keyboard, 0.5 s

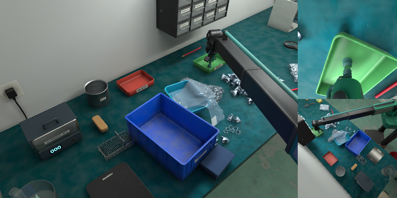R 320 794 1120, 0 100 0, -97 0 25, 0. Camera 798, -2 68 73, 100 4 0

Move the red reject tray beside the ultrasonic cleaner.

> r1 z40
